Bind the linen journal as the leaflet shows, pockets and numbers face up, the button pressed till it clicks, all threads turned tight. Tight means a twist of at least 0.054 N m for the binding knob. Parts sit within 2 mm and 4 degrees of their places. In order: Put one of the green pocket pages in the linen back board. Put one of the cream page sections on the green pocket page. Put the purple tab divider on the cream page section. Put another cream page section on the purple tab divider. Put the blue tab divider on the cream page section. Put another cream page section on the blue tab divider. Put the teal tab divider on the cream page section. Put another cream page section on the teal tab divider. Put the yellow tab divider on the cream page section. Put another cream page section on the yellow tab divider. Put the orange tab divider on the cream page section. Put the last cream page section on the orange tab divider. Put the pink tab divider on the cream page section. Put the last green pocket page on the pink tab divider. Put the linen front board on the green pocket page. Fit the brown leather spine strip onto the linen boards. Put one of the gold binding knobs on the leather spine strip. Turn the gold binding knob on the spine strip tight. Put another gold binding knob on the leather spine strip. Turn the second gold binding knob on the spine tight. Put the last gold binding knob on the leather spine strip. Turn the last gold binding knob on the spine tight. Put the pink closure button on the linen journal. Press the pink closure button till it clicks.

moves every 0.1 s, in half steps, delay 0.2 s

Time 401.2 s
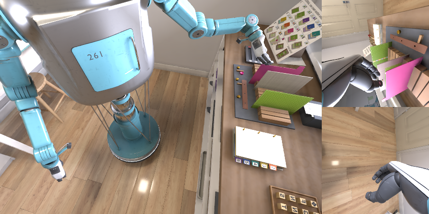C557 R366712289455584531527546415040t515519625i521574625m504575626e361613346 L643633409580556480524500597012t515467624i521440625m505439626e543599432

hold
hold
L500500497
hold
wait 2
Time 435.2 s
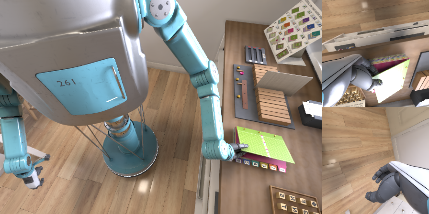C557 R342712281464584541506546411040t515519625i521574625m504575626e350613338 L589659300595512528506403522010t515466624i521440625m505441625e542606355

hold
Li500501500
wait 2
L482500493
L463500488
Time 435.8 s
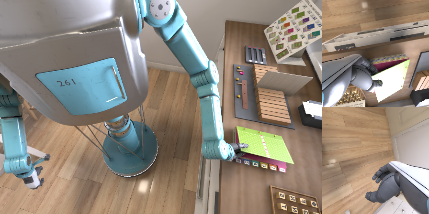C557 R342712281464584541506546411040t515519625i521574625m504575626e350613338 L589659300595512528506403522012t516466624i521439625m505439625e542606355

L452498486
L450496485
L453492485
L460488488
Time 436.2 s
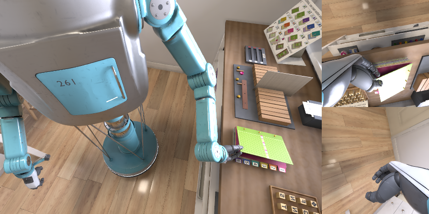C557 R342712281464584541506546411040t515519625i521574625m504575626e350613338 L581659298595512528506403522012t516466624i521440625m505439625e540607353

L477492494
L491498498
hold
hold
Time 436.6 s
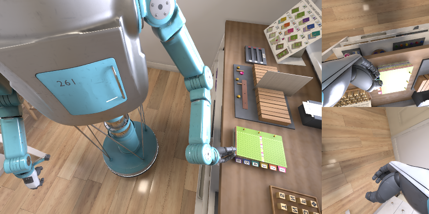C557 R342712281464584541506546411040t515519625i521574625m504575626e350613338 L574657295595512528506403522012t516466624i521440625m505439625e537609352

hold
L501500498e479514504
Le458526507
Le448530507
Le443528503
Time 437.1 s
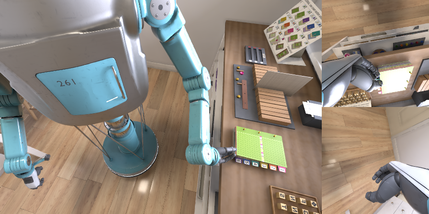C557 R342712281464584541506546411040t515519625i521574625m504575626e350613338 L574657295595513528506403522012t516466624i521440625m505439625e532612352

Le440526500
Le439524496
Le437522492
Le447514493
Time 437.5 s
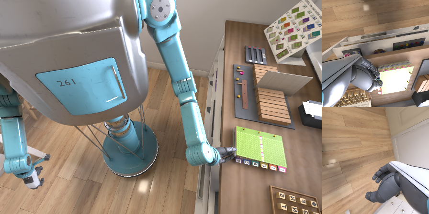C557 R342712281464584541506546411040t515519625i521574625m504575626e350613338 L575657295595513529507403522012t516466624i521440625m505439625e523616352

hold
hold
L500496503
L507474511493500502500
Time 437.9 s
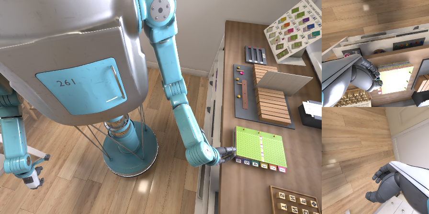C557 R342712281464584541506546411040t515519625i521574625m504575626e350613338 L574657295595513528506403522012t516466624i521440625m505439625e513619351

L514448521483498505500e518500538
L527432540475498508500
L538426557473498511500
L547428569471496510500
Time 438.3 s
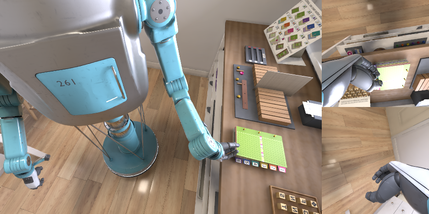C557 R342712281464584541506546411040t515519625i521574625m504575626e350613338 L577648300594519527510406532012t516466624i521440625m505439625e516619359

L552436576471496510500
L554444580471498510500e525478583
L557448582471498510500e520476580
L558452584470496509500
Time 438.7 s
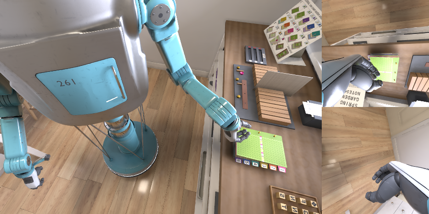C557 R342712281464584541506546411040t515519625i521574625m504575626e350613338 L587636314592531524516415550012t516466624i521440625m505439625e520617371

L557456585470496509500
L557458585471496510500
L555462584471498510500e499480546
L547470572475498508500
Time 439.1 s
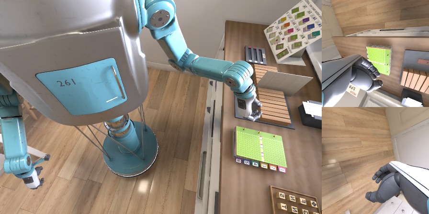C557 R342712281464584541506546411040t515519625i521574625m504575626e350613338 L599626332589543517521430568012t516466624i521440625m505439625e522612388

L534478553483498505500
L520488526493498502500
L506498508497498500500
hold
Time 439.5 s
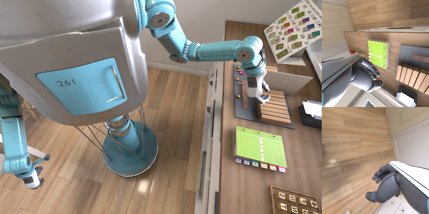C557 R342712281464584541506546411040t515519625i521574625m504575626e350613338 L608620346586550511523443579012t516466624i521440625m505439625e522608396

L500500500500500500500
hold
L500500500
B500501500
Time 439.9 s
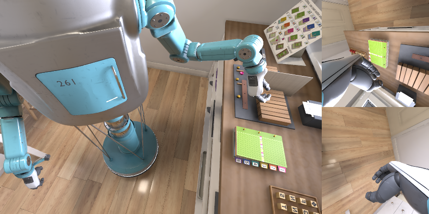C557 R342712281464584541506546411040t515519625i521574625m504575626e350613338 L608620346586550511523443579012t516466624i521440625m505439625e523608396

B502510500
B505524500
B508538500
B511546500
B511546499
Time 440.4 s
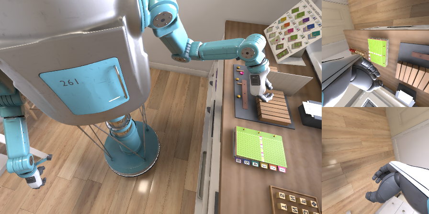C557 R349712282464584541506546411040t515519625i521574625m504575626e360613339 L614620347586550511523443579012t516466624i521440625m505439625e532608398

B509538499
B505523500
B502508500
hold
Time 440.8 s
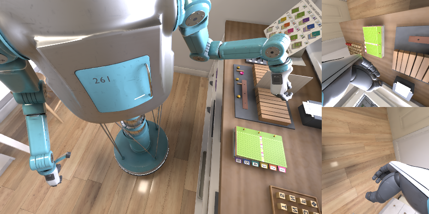C557 R367711285464584541506546411040t515519625i521574625m504575626e375613341 L633620348586550511523443579012t516466624i521440625m505439625e547608399

hold
hold
hold
hold
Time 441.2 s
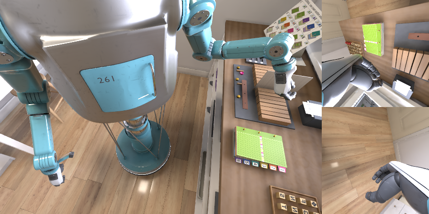C557 R369712285464584541506546411040t515519625i521574625m504575626e377613341 L634620348586550511523443579012t516466624i521440625m505439625e549608399

hold
L515502525490500502500
L531506554481498508500
L544512579473498511500
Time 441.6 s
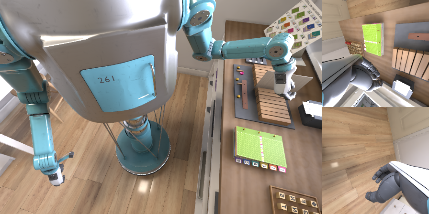C557 R369712285464584541506546411040t515519625i521574625m504575626e377613341 L635620349586550510523444579012t516466624i521440625m505439625e549608400

L553512593467496512500e503488515
L557514598464496512500e516486508
L558518596464496512500
L561522596464496512500
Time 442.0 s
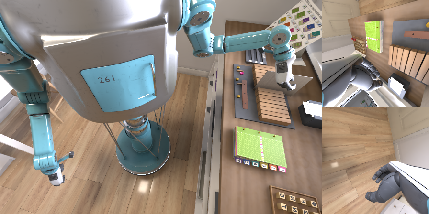C557 R369712285464584541506546411040t515519625i521574625m504575626e377613341 L643622364582558502525461589012t516466624i521440625m505439625e549606403

L558524591464496512500
L548526570471496510500
L536528548481496508500
L519520524491496505500
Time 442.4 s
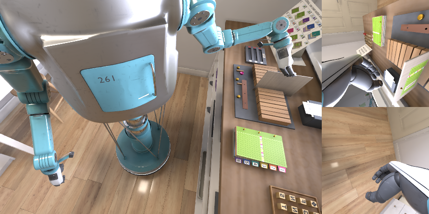C557 R369712285464584541506546411040t515519625i521574625m504575626e377613341 L656627384576563486526490596012t516466624i521440625m505439625e559599404

hold
hold
hold
hold
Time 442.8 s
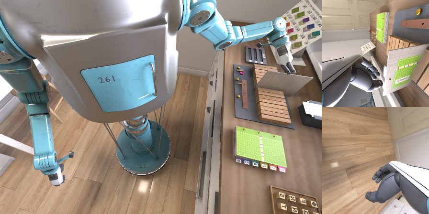C557 R369712285464584541506546411040t515519625i521574625m504575626e377613341 L661631390574564481524501597012t516466624i521440625m505439625e567594403

hold
hold
L497500500
hold
hold
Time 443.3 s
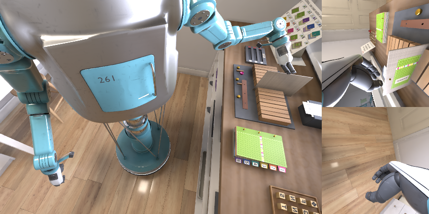C557 R369712285464584541506546411040t515519625i521574625m504575626e377613341 L661631390574565482524500597012t516466624i521440625m505439625e566594403

hold
L502522501
L504542501
L504540501
L502530501
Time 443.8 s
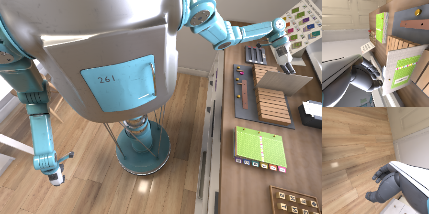C557 R369712285464584541506546411040t515519625i521574625m504575626e377613341 L660633390574565482524500597012t516466624i521440625m505439625e566594403

L500518500
hold
L500500500
Lt500498500i500501500m500503500
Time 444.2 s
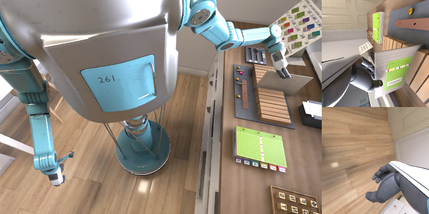C557 R369712285464584541506546411040t515519625i521574625m504575626e377613341 L661639390574565482524500597012t516466624i521440625m505439625e568594401

Lt500496500i500504500m500505500
Lt500496500m500505500
Lt499496500i500504500m500505500
Lt499496500i500504500m500505500
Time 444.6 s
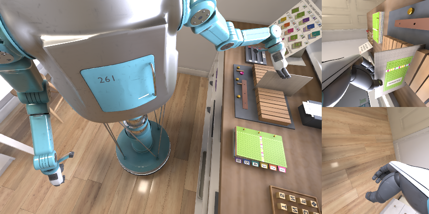C557 R369712285464584541506546411040t515519625i521574625m504575626e377613341 L661639390574565482524500597005t516463624i521443625m505444625e568594401

Lt500496500i500504500m500505500
Lt500501500i500504500m500500499
Lt501494498i500503499m500503498
Lt502481493i499509496m500507497
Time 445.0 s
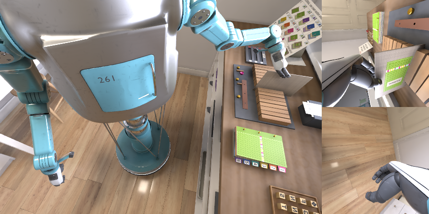C557 R369712285464584541506546411040t515519625i521574625m504575626e377613341 L661639390574565482524500597001t515462625i521446625m504447626e568594401

Lt503470486i499516492m500510495
Lt504468484i499518490m500511494
Li498518491m501512494
hold
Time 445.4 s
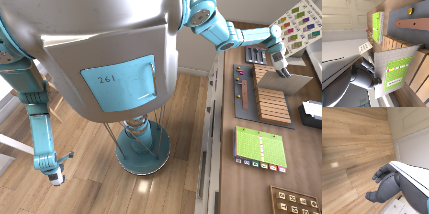C557 R369712285464584541506546411040t515519625i521574625m504575626e377613341 L661639390574565482524500597000t515460624i523448625m503448625e568594401

hold
hold
hold
L500480500
L500456500
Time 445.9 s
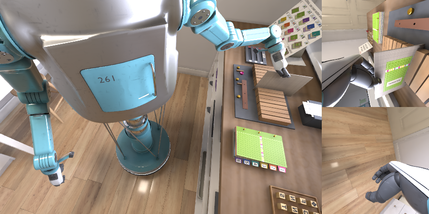C557 R369712285464584541506546411040t515519625i521574625m504575626e377613341 L661639390574565482524500597000t515459624i519448625m505447626e568594401

L500430500
L494414501
L471420507
L442438517
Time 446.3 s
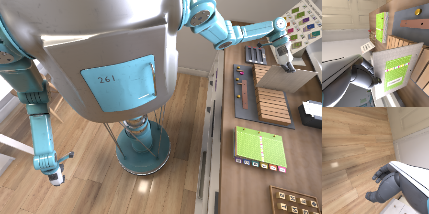C557 R369712285464584541506546411040t515519625i521574625m504575626e377613341 L661628390574565482524500597000t515459624i519447625m505448625e567594403

L419464524
L409486523
L420500520t503470485i501520490
L442502514
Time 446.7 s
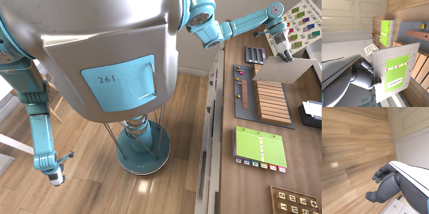C557 R369712285464584541506546411040t515519625i521574625m504575626e377613341 L647617394574565483523499597000t515459624i519447625m505448625e556597409

L470502509
hold
hold
hold
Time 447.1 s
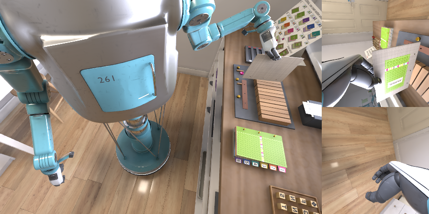C557 R369712285464584541506546411040t515519625i521574625m504575626e377613341 L637617397574565482523500597000t515459624i519447625m505448626e544601412

B500498500
B498490501
B496476502
B493462503
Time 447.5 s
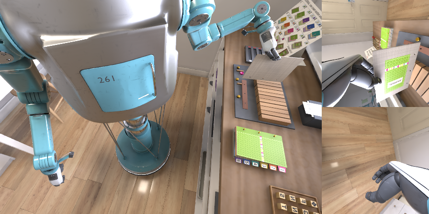C557 R368711285464584541506546411040t515519625i521574625m504575626e377613341 L636617397574565482524500597000t515459624i519447625m505448626e544601412

B492454504
B492452505
B493458504
B494470503
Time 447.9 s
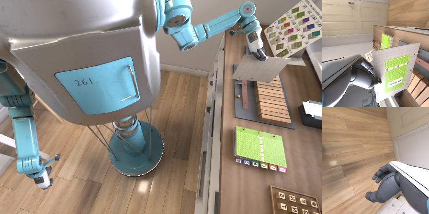C557 R351712281463584541507546411040t515519625i521574625m504575626e362613338 L618617395574565483523500597000t515459624i519447625m505448626e529601410

B497487501
L504504501500500500500
hold
hold
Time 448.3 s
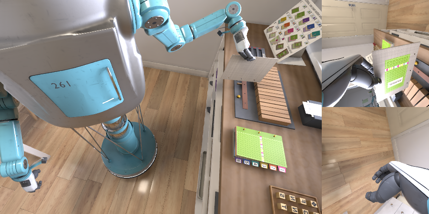C557 R341712278463584540508546412040t515519625i521574625m504575626e348613334 L607617395575564484522500598000t515459624i519447625m505448626e514601408

hold
Lt502471485
hold
hold
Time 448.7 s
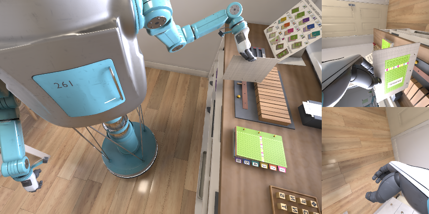C557 R341712278463584540508546412040t515519625i521574625m504575626e349613335 L607617395575564483522500598000t515459624i519447625m505448626e515601408

hold
L496486476510500498500
L492476450518502497500
L486480422525504495500
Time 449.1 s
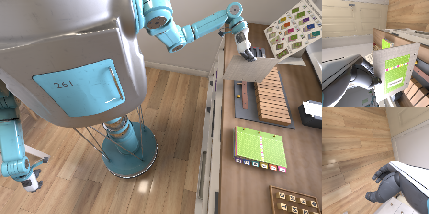C557 R341712278463584540508546412040t515519625i521574625m504575626e349613335 L607617394575564484522499598000t515459624i519447625m505448626e515601408

L483492404531504494500
L482504395533502494500
L482512392532504493500e504514480
L482518392532504493500e515514476
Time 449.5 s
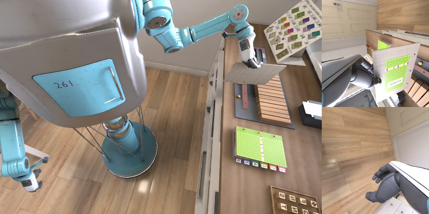C557 R341712278463584540508546412040t515519625i521574625m504575626e349613335 L604614374577563498523474594000t515459624i519447625m505448626e512604407

L482522395532504493500e526510475
L484526396533504494500e535508469
L484528396532504495500e546506460
L483530398532504495500e550506451
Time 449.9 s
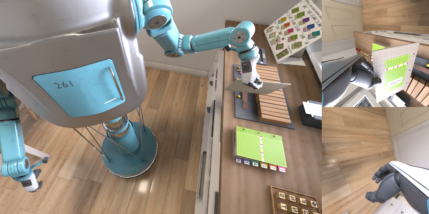C557 R341712278463584540508546412040t515519625i521574625m504575626e349613335 L601618354580559510523454585000t515459624i519447625m505448626e515606402

L483534398533504494500
L483534398532504493500
L484536399532504493500
L483540401532504495500e545506407
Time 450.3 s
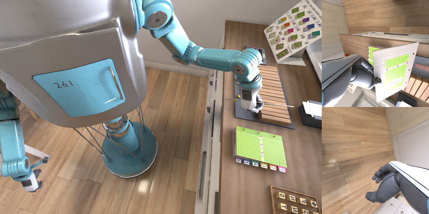C557 R341712278463584540508546412040t515519625i521574625m504575626e349613334 L597625330584550523522431568000t515459624i519447625m505448625e529607388

L484542402532504495500e531508396
L484544402532504495500t501471486i500520490
L484546402533504494500
L483550404533504494500
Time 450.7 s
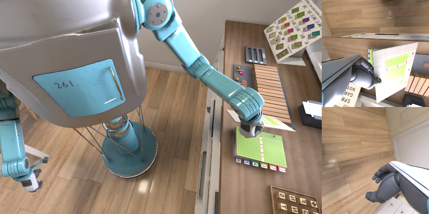C557 R341712278463584540508546412040t515519625i521574625m504575626e349613335 L594634309586539533520415549000t515459624i520447625m505448625e537608366

L486552406531506494500i498518491
L488558413529506496500
L491562423529504496500
L492558440527504496500
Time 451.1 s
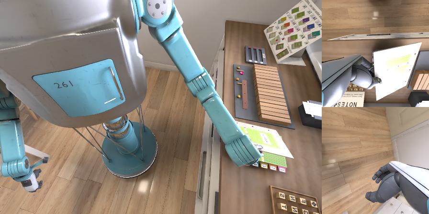C557 R341712278463584540508546412040t515519625i521574625m504575626e349613335 L592645289589525539516405525000t515459624i522447625m505448626e535606341

L494550459520504498500
L496532479510504500500
L498514493
hold
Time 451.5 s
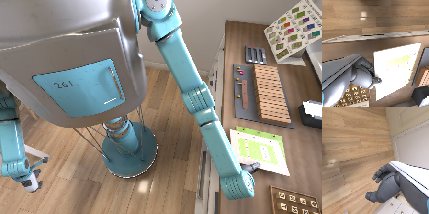C557 R341712278463584540508546412040t515519625i521574625m504575626e349613335 L591654280590517540514401510000t515459624i522447625m505448626e530601324

hold
L515494513497500497500
L534488528494500495500
L545486537492498494500
